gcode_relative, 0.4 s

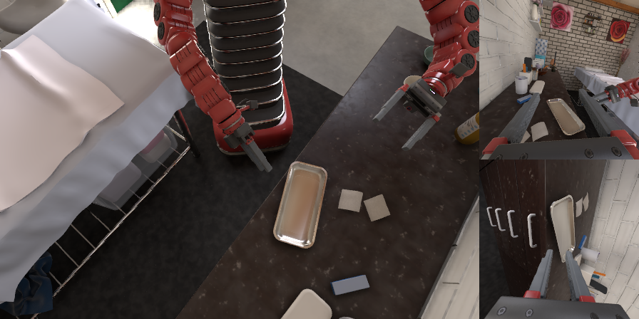R 647 -41 234, 65 47 -60, 45 40 80, 26. L 658 250 375, 61 -79 -7, -75 -61 25, 80. Camera 918 -109 941, -39 0 -92, 12 99 -5

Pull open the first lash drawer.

T1 G91 G1 X-0.9 Y3.2 Z-0.3 A-0.2 B-0.4 C0.6 S25.7
T2 G91 G1 X0.0 Y0.2 Z0.0
